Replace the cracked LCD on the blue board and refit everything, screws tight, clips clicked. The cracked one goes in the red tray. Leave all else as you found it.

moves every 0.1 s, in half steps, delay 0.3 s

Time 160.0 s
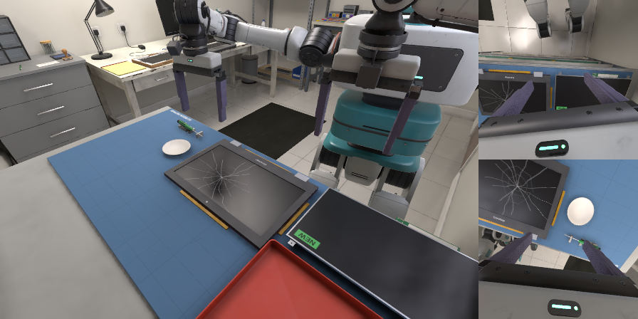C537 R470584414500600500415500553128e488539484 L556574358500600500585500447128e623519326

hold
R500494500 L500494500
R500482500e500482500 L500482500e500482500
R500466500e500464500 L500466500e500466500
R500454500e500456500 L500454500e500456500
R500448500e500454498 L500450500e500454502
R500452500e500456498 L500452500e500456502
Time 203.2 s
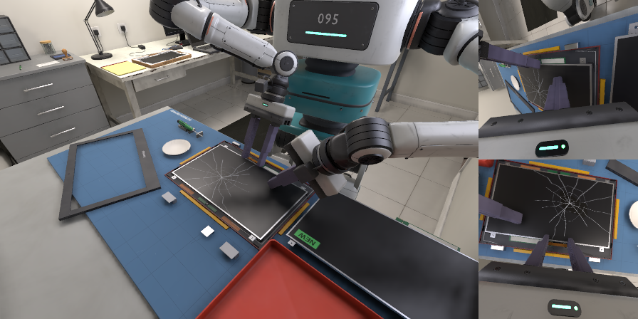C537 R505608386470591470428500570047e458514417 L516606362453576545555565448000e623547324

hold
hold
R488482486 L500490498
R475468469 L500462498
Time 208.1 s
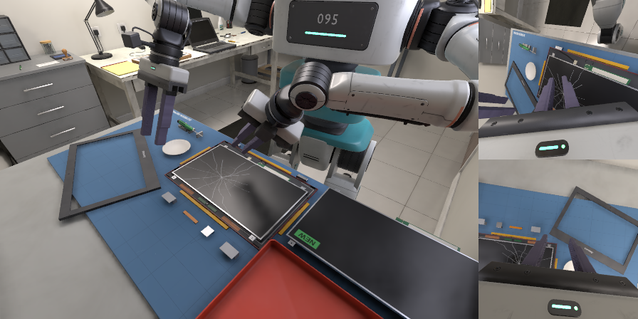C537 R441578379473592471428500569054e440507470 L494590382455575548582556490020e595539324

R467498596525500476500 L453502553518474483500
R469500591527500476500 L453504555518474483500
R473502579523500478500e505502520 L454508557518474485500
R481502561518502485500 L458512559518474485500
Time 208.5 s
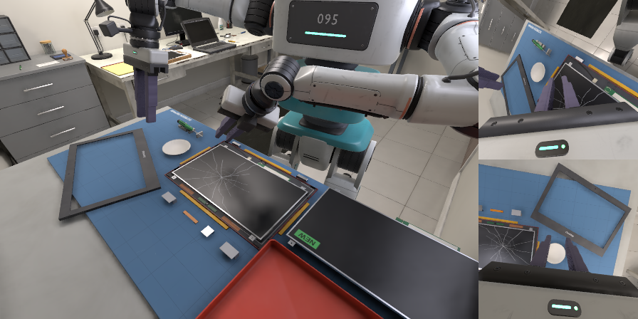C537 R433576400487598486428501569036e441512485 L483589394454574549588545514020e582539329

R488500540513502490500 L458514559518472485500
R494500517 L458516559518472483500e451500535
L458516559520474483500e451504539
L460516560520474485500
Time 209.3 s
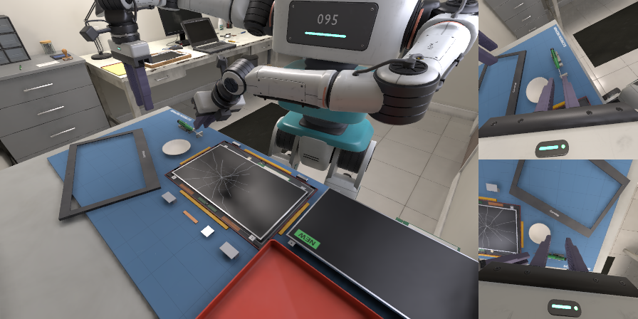C537 R429576414500600500428500570036e442513488 L464595420453571551581513557020e559541346

L483506525509488495500
L493504509
hold
hold
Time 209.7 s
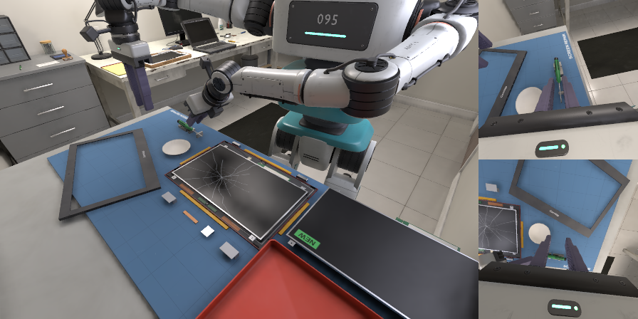C537 R429576414500600500428500570036e442513488 L457598429452571552573500568020e553543353

hold
L500510498
L500520498500502500500
L502524498
L502524498500502500500
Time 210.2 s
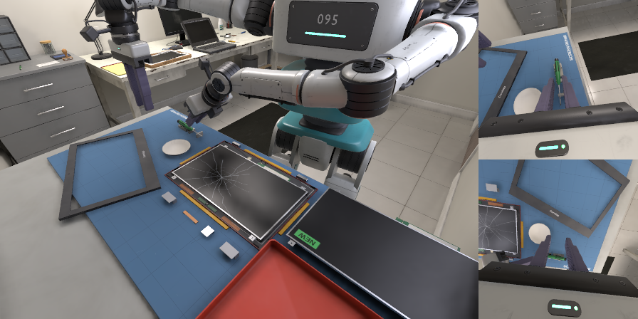C537 R429576414500600500428500570036e442513488 L457598429451570552573500569020e553543354

L499522496
L500520498
L502512500
L502504500498502500500
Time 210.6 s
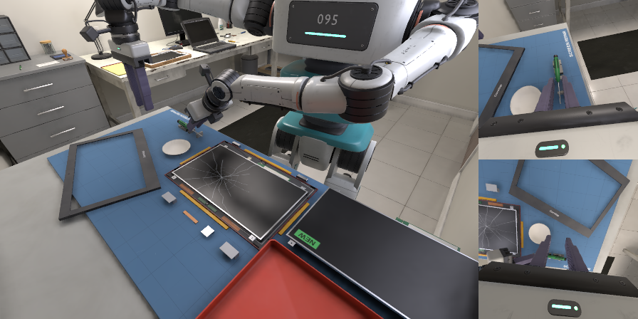C537 R429576414500600500428500570036e442513488 L457603429452571552574500568020e553547354

hold
L498500500500500500480
hold
L500500500
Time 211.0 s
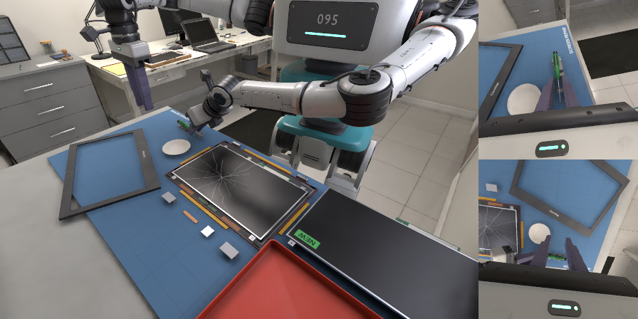C537 R429576414500600500428500570036e442513488 L458606428452571552574501567020e553548355

hold
hold
hold
L500500500
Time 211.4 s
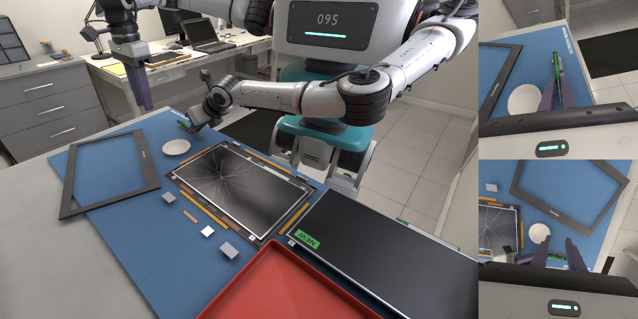C537 R429576414500600500428500570036e442513488 L457606429452571552574500567001e553548355

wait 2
L501470496
L504444487504500501500
L515442462514500510500
R504498497 L527456435521502519500
R524486482493500493500 L533462418526502523500
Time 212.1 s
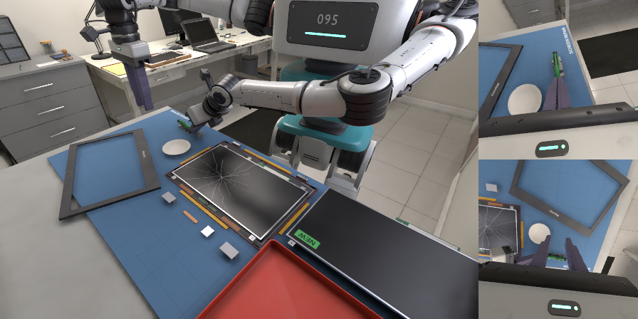C537 R429576414500600500428500570036e442513488 L458601428452570552574500567001e554545352

R546472467484502486500 L534466416527502522500
R560462457479504481500 L537468418528502524500
R567456450476504477500 L537468418528502524500
R571454445474506475500 L534466414526502523500
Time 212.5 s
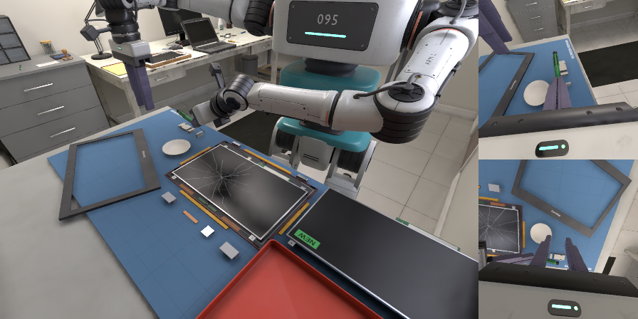C537 R432574411504600496429506570036e442513488 L463591413444554562574500567001e572555339

R573452447474506475500 L534466414526502523500
R573452447474504475500e503496506 L536466416528502524500
R571452447474504475500e503496506 L536468416528502524500
R571450447474504475500e501502506 L536468414526502523500
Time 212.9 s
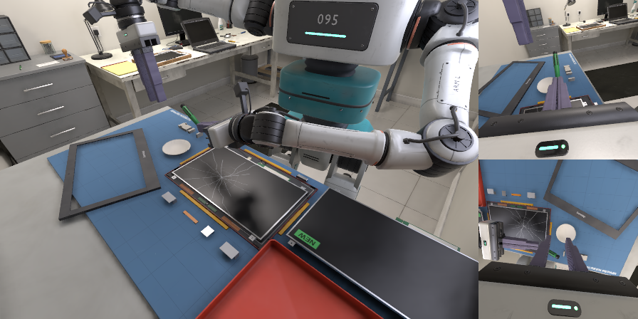C537 R447565400519595478434530569036e442513489 L471584395437530572575500566001e590569338

R567452450474504475500e501502504 L535466418524502523500
R555462460479504479500 L529472433521502519500
R538472472484502486500 L519480453516502514500
R520486485491500493500 L509490477
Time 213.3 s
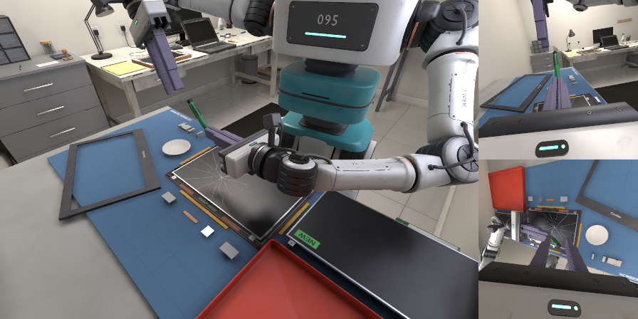C537 R463554389535585459444553563036e442512490 L480577376435504576576500565001e597576341

R505496495497500496500 L503496493502500502500
hold
hold
R510520488
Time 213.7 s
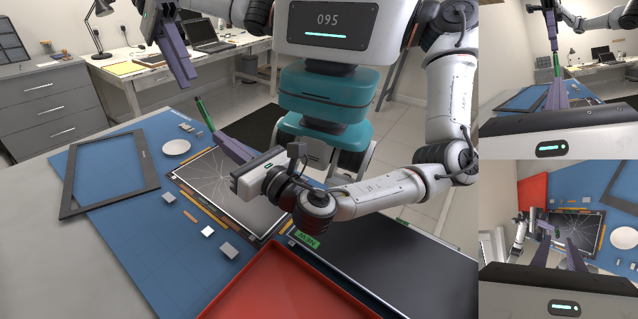C537 R470549384541577451450564559036e442513490 L484573367436491576577500564000e597578342

R522540473
R529552465
R531554463
R531556463
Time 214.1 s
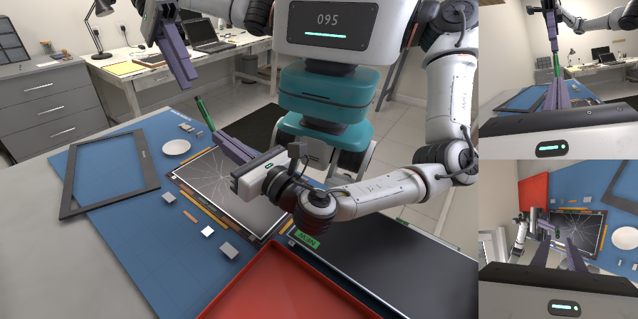C537 R471552382542577451450564559036e442513488 L484573367436491576576500564001e597578342

R529552463498502500500
R524540470
R517528481e499494476
R507516491500500500500
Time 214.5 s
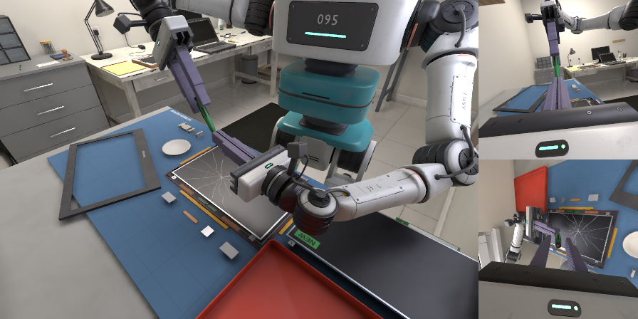C537 R478564374542577451450564559036e440513480 L484573367436491576576500564001e597578342

R502504498
hold
R500498500500500500464
hold
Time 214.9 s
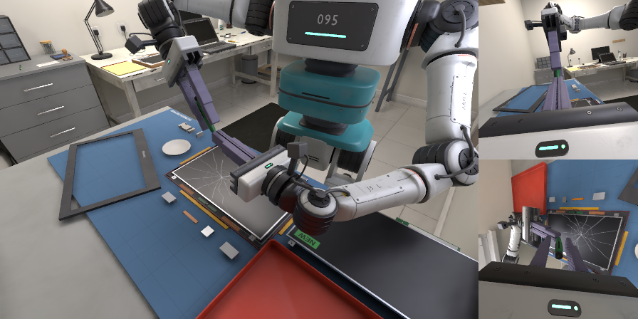C537 R481569370541577451451564559036e439512477 L484573367436491576576500564001e597578342

R500500500
hold
hold
hold
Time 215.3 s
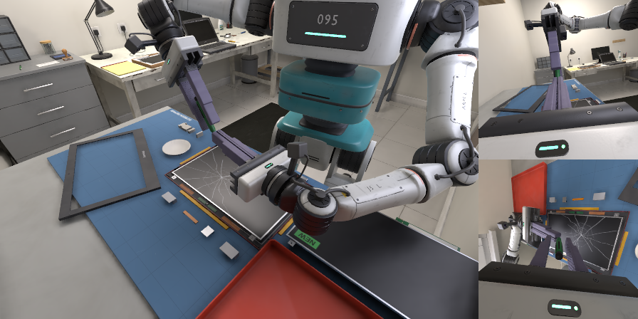C537 R481569370541577451451564559021e439512477 L484573367436491576576500564001e597578342

hold
hold
L498502500500500500519
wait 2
L500500502
hold
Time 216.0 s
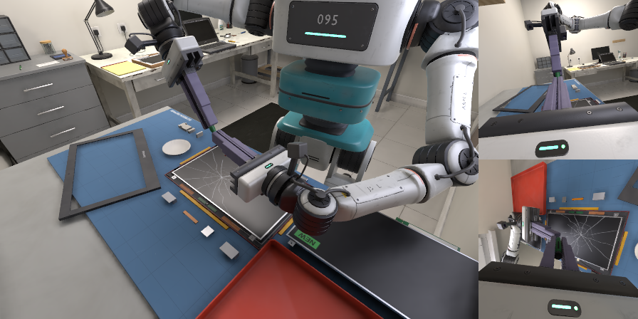C537 R481569370541577451450564559013e439512477 L484573367436491576577500564001e597578342

hold
L512498484
L535496461
R503502492505504503500 L556498441493502497496
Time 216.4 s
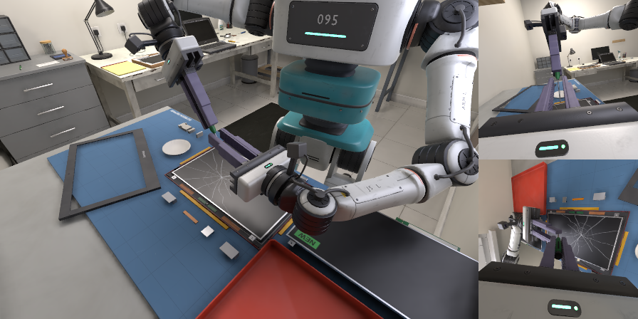C537 R481569370541577451451564559013e439512477 L484573367436491576577500564020e597578342

R509504478513510506500 L569502433485506492500
R515504465520514509500 L567506436476510487500
R518506457524518513500 L559514447469512484500
R517506453526520514500 L552516454467512483500
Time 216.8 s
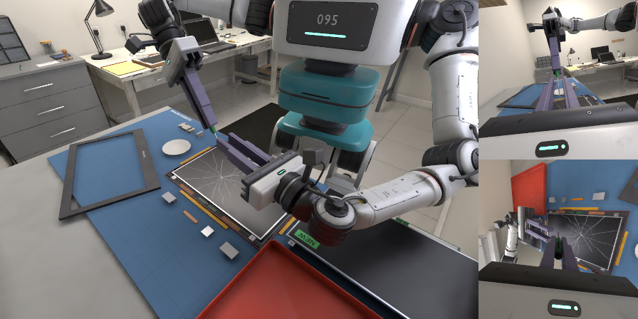C537 R482569369539578452451562561013e440510473 L492573358436495577577501564020e604574337

R518506455526522514500 L550516456469512482500
R520504455526522512500e548448398 L548516457469512482500
R520504455526520512500 L549516459467514483500
R520504455526520512500 L550514456467514483500
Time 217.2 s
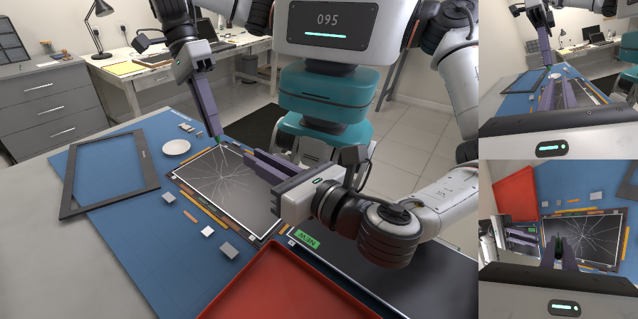C537 R485571359526590464456544578013e445498452 L505576346444520580582505557016e608563330

R520506457526520512500 L550514454467512483500
R521508452526520514500 L550514454467512483500
R526512446526520514500 L552516454467512483500
R530520443522518511500 L552514452469512482500
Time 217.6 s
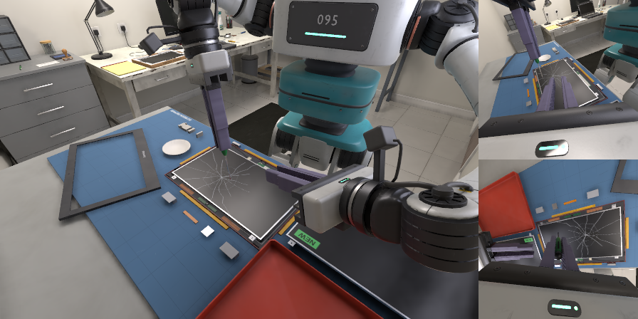C537 R490572350512597480466523591013e458491430 L516579337456546577588506547016e609553326

R528530441513512508500 L552514452469512482500
R524536442507506505500 L550514452467512483500
R524538446 L550512452467512485500
R521536452 L544510457474510486500
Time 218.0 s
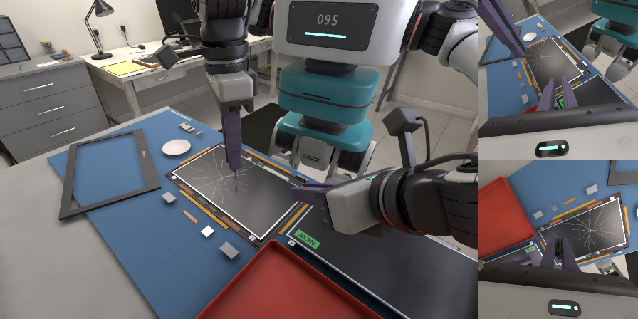C537 R496575338502600498478502598013e476496409 L527582326470568567592504538016e610545323

R515530463 L532506469480508489500
R510522474 L519504481487506492500
R506512485 L511502490
R503506492 L505502495496502499500
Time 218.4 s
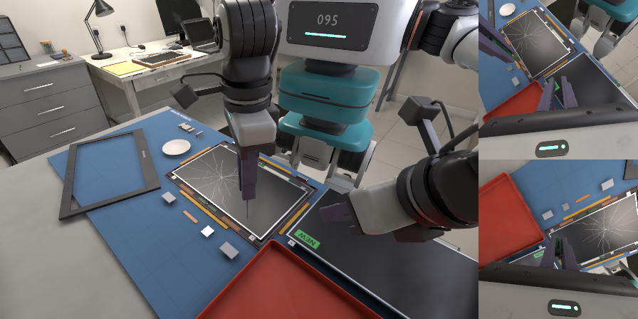C537 R501583327500600501479500598013e486506399 L538585317483584552595501530016e611540322

hold
hold
hold
R500500500500544500500
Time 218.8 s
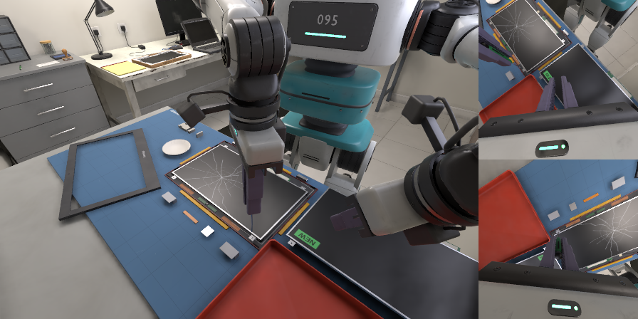C537 R502586324500600500479500598013e488508398 L540585315486587548596500527016e612539322

R500500500500586500500
R500500498500600500500
R500500498500600500500
R500500500500602500500
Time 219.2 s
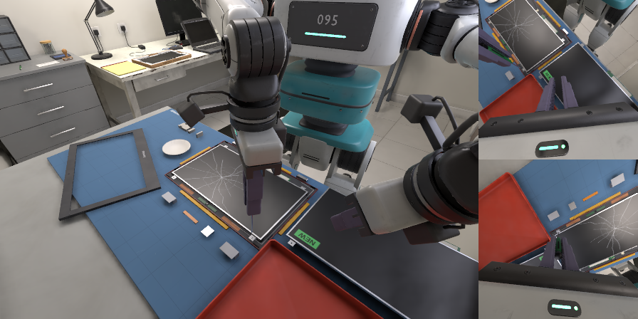C537 R502586324500600500502500600013e488508398 L540585315486587548596500527016e612539322

R500498500500602500500e498502500
R500500500500600500500
R500502500500600500500
R500500500500602500500e500502498
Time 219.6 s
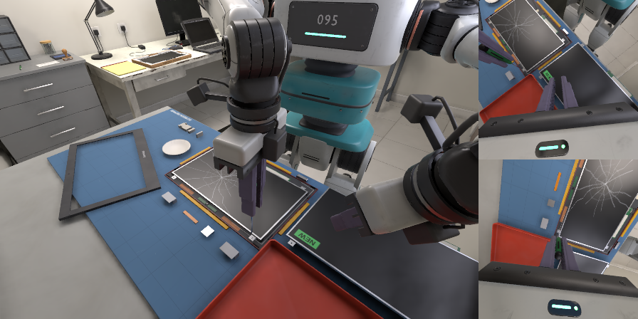C537 R502586324500600500570500571013e489507397 L540585315486587548596500527016e612539322

R500498500500600500500
R498500500500592500500
R500500500500580500500
R500500500500554500500e494506501
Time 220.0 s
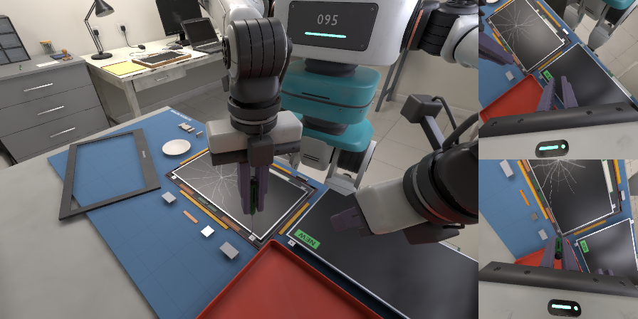C537 R502586324500600500600500503013e489507397 L540585315486587548596500527016e612539322

R500500500500530500500
R500500500500514500500
R500500500500506500500
hold
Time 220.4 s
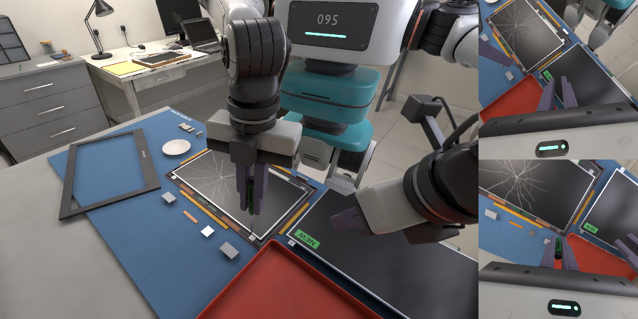C537 R502586324500600500589500454013e489508397 L540585315486587548596500527016e612539322

R500500500
hold
hold
hold
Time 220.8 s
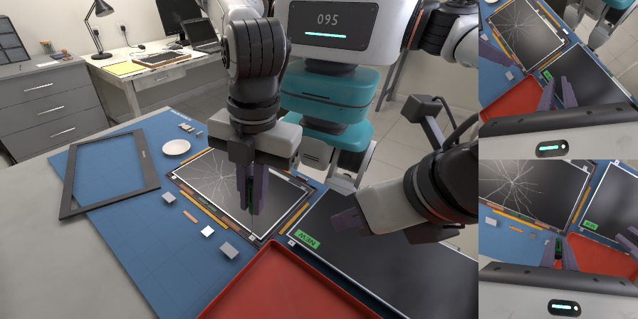C537 R502586324500600500587500450013e489508397 L540585315486587548596500527016e612539322

hold
R500510500
R500520500
R500524502
R500518502500508500500
R500510500500546500500
R500504498500588500500e500504500
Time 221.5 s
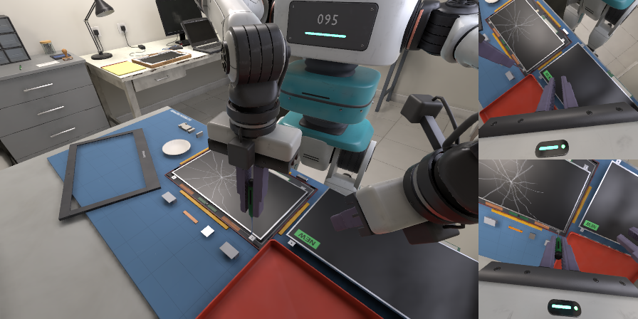C537 R502589324500600500587500450013e488509397 L540585315486587548596500527016e612539322

R500504498500608502500
R500504500500612500500
R500504500500612500500e498502500
R500504500500612500500
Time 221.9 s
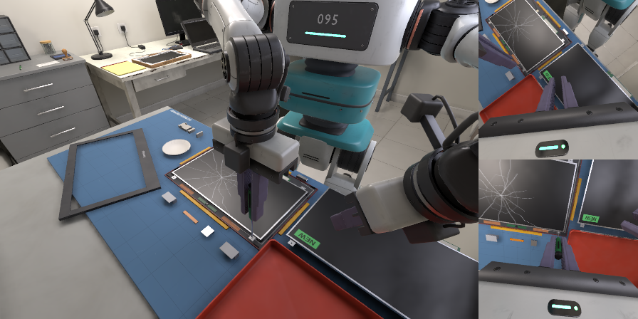C537 R502590324500600500557500418013e489510397 L540585315486587548596500527016e612539322

R500504500500612500500
R500504500500612500500
R500504500500612500500
R500504500500604500500
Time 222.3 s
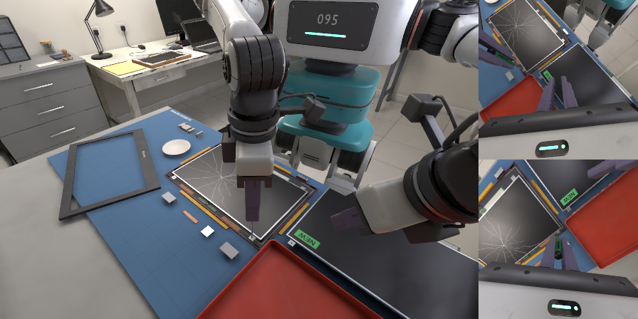C537 R502590324500600500478500403013e489509397 L540585315486587548596500527016e612539322

R500504500500566500500
hold
hold
hold
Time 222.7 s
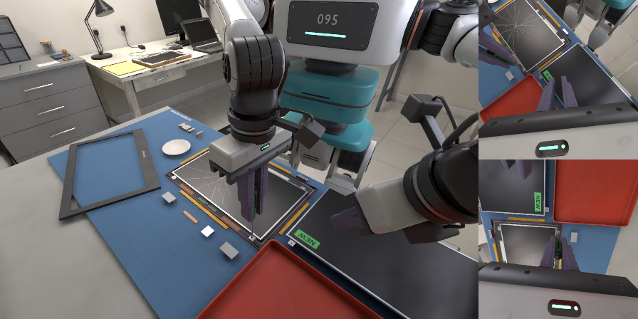C537 R502590324500600500416500446013e490507397 L540585315486587548596500527016e612539322

R500508500
R500514500502494500500
R500514500502456500500
R500514502500412500500
R500514502500392500500
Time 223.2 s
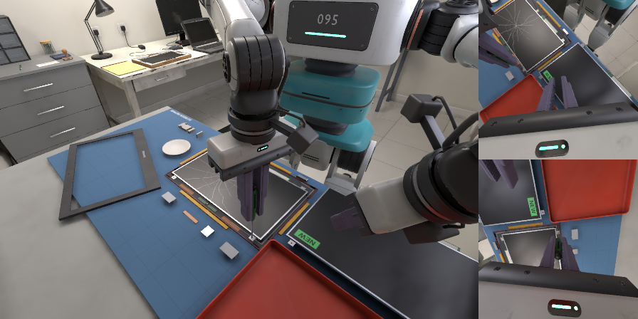C537 R502590324500600500414500449013e490508397 L540585315486587548596500527016e612539322

R500514502500390500500
R500514500502388500500
R500514500502388500500
R500514502500388500500
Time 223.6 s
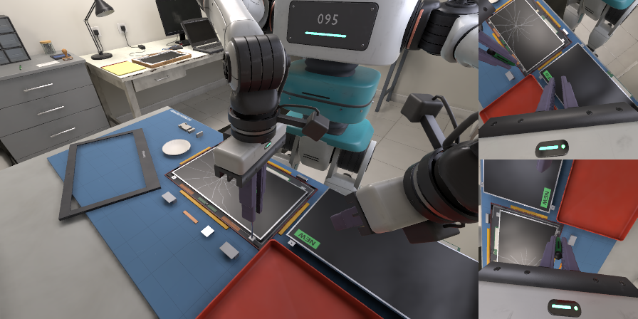C537 R502590324500600499460499408013e488509397 L540585315486587548596500527016e612539322

R500514502500388500500
R498514500502388500500
R498514500502388500500
R498514502500388500500
